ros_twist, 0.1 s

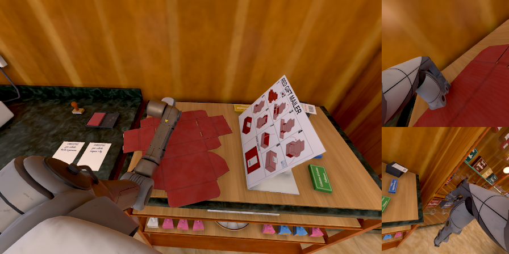R 562 -447 359, 21 -2 -98, 97 -8 21, 104, tips 9 -10 133, 25 112 135, 6 113 135, -11 113 131. L 688 540 24, 29 12 -95, -87 -39 -31, 0, tips 23 -48 87, 19 -51 134, 7 -47 80, -10 -43 71. Base. Head 33 45. Camera 123 43 658, 59 39 -71, 55 -83 0

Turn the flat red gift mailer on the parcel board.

right_twist: {linear: {x: 0.000, y: 0.000, z: 0.000}, angular: {x: 0.00, y: 0.00, z: 0.00}}
right_gripper: {position: 0.104}
right_thumb: {thumb_x: 0.000, thumb_y: 0.000, thumb_z: 0.000}
right_index: {index_x: 0.000, index_y: 0.000, index_z: 0.000}
right_middle: {middle_x: 0.000, middle_y: 0.000, middle_z: 0.000}
right_ring: {ring_x: 0.000, ring_y: 0.000, ring_z: 0.000}
left_twist: {linear: {x: -0.120, y: -0.033, z: -0.001}, angular: {x: 0.01, y: 0.00, z: -0.10}}
left_gripper: {position: 0.000}
left_thumb: {thumb_x: 0.000, thumb_y: 0.000, thumb_z: 0.000}
left_index: {index_x: 0.000, index_y: 0.000, index_z: 0.000}
left_middle: {middle_x: 0.000, middle_y: 0.000, middle_z: 0.000}
left_ring: {ring_x: 0.000, ring_y: 0.000, ring_z: 0.000}
cmd_vel: {linear: {x: 0.000, y: 0.000}, angular: {z: 0.00}}
head: {pan: 0.00, tilt: 0.00}
